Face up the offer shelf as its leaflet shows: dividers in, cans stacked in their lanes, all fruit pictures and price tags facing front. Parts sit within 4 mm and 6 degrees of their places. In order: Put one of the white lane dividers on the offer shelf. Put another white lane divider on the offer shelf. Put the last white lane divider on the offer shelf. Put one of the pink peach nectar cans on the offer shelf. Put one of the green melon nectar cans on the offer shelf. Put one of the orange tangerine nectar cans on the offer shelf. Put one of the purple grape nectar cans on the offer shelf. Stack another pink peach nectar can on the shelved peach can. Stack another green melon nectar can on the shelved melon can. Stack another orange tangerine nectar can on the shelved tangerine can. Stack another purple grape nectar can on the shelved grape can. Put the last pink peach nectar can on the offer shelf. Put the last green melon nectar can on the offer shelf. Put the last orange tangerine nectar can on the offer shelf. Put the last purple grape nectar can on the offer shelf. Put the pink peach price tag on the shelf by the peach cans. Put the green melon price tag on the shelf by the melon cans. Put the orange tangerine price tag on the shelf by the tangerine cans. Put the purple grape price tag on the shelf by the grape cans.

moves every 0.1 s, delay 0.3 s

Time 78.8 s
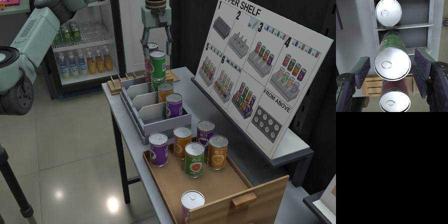C536 R489602481500600500405500468063e405571500

R515521446500480500500
R515524445499478500500
R516525445499477500500
R516526444499476500500e536506489
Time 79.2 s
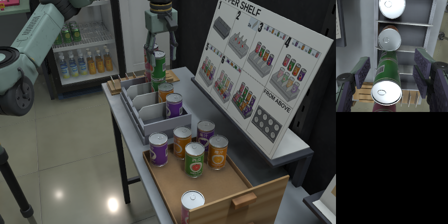C536 R495606464500600501414500449063e413567496

R516526444500476500500e538510488
R516526444500477500500e539508484
R515526446500479499500e539514483
R513526451499482499500e536516483
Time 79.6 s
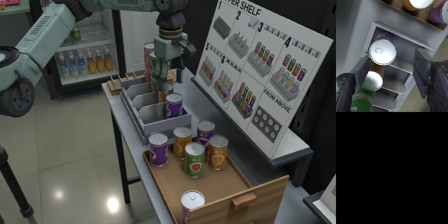C536 R501616441499600500435500424063e428568491

R510525464499487500500e527512486
R507520477499491500500
R503511490
hold
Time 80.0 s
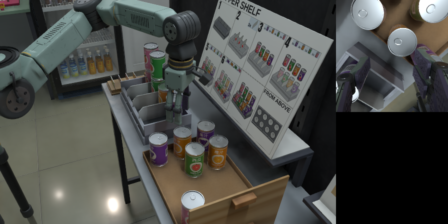C536 R507628421499600501458500409063e442572484

hold
hold
R500513500
R500525500
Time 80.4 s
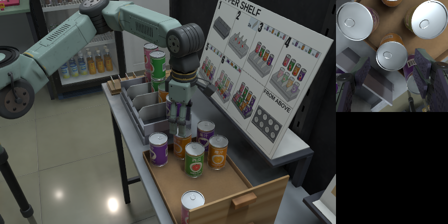C536 R508630419500600500461500408063e444573483

R501528500
R500522500
R500514500
R500508500500500500481
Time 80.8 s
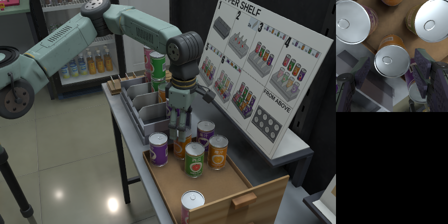C536 R508637419499600500460499408063e445577484

R500503500500501500500
R500500500500502500500
hold
hold
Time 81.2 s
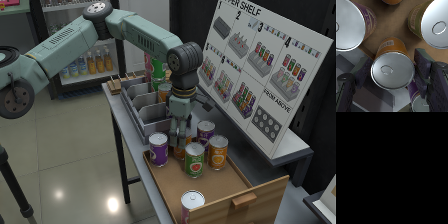C536 R508642419499600500460499408057e445578484

hold
R500481500
R500462500500501499490
R500443501500504499500
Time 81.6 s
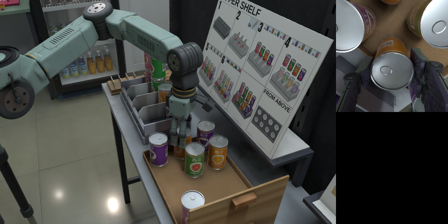C536 R508642419499600500459499409051e445579484

R499436505500507500500
R496436517500510501500
R492444532501512500500
R488460549500513500500
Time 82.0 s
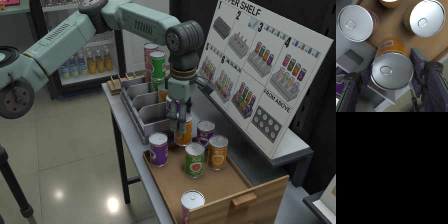C536 R508621420500600499454500411051e443570483

R485475560500512500500
R484485565500512501500
R484489567501512501500
R485496563501510500500
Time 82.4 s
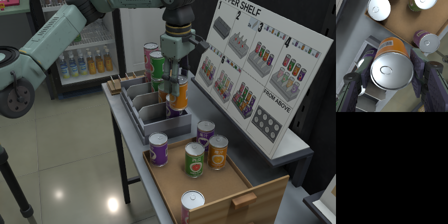C536 R502603441500600499437500422051e432566488

R487504554501507500500e470508515
R491515535e477502509
R496521516e486502505
R499515504e495502502
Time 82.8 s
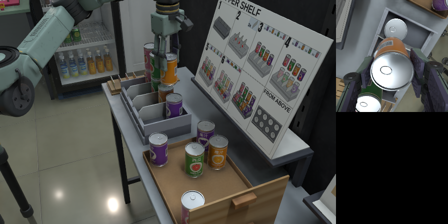C536 R496602466500600500428500431051e418570497

hold
hold
hold
R500504499
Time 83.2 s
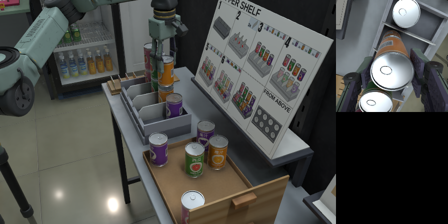C536 R495607468500600500428500431051e414571498

R500507499
R500508500500499500500
R500505500
R500503500
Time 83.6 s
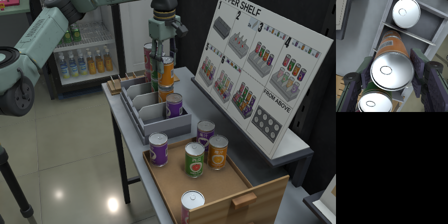C536 R495609467500600500428500431051e414572498

R501501500500500500515
R500501500500500500512
R500501500
hold
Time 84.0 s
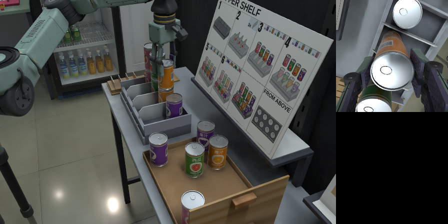C536 R495610467500600500428500430053e414572498

hold
hold
R500486500
R501473498
R506471491499500499500
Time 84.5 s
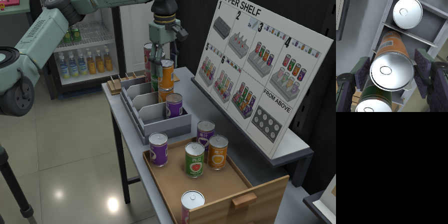C536 R495610468500600500428500430063e414572498

R513482482498499499500
R523499468497498498500
R530513458497497497504
R533523452496496495500
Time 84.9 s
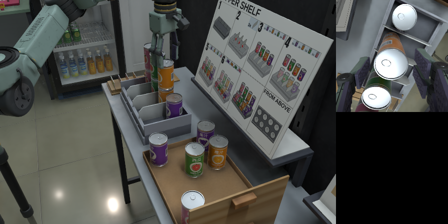C536 R499601462501600498429500430063e417568495

R534525452495495495500
R534527452495495495500
R533528453495496494500
R530534457495496494500
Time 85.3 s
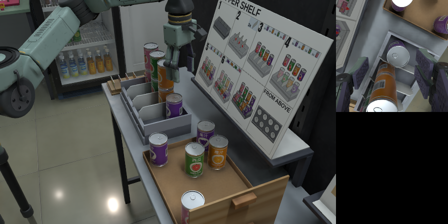C536 R511608445506600494433499426067e431570491

R524538466496496495500
R514536480497498496500
R505528492498499497500
R501517499
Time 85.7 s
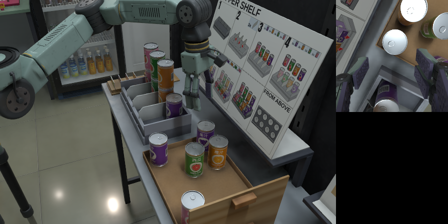C536 R524622428513598488437499422067e442576486

hold
R500501500
hold
R500502500
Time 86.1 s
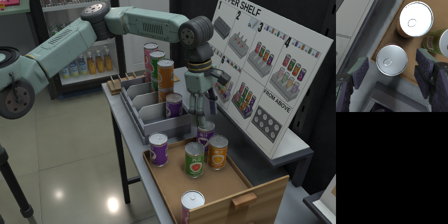C536 R525630426516598487438500422067e443580487

R500512500
R500524500
R500527500
R500523500
R500514500
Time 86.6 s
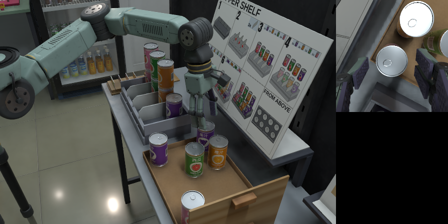C536 R525634426516598487438500422067e443582487

R500508500500500500476
R500503500500501500500
R500501500500502500500
hold
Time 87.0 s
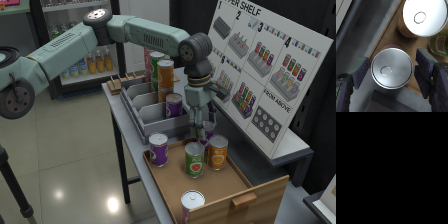C536 R525641426516598487438500422066e443586488

hold
R500483500
R500464501500502500500
R497446503500512499500
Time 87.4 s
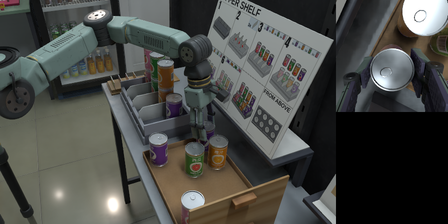C536 R525642426516598487437499423052e443586488

R492439508500523499500
R484440518500532500500
R475448528500536501500
R467458537500537500500
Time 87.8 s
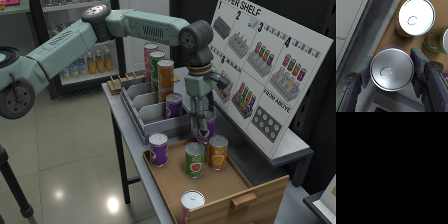C536 R524626427515598485428500430051e442579487

R462468542500535500500
R463481541500528500500e468496517
R469493535500519501500e469494514
R480507522501509501500
